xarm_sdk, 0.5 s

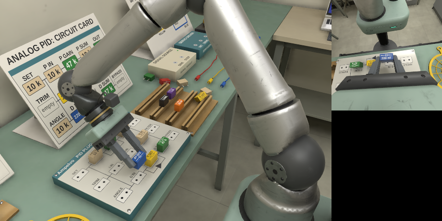R 377 64 62, -71 -1 -71, 3 100 -4, 36. Camera 51 510 587, 39 -72 -58, -88 -48 0
arm.set_servo_cartesian([376.8, 64.2, 61.8, -176.4, -45.0, 175.5])
arm.set_gripper_position(277)

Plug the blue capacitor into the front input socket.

arm.set_servo_cartesian([378.0, 72.2, 40.9, -180.1, -44.7, 180.1])
arm.set_gripper_position(2)
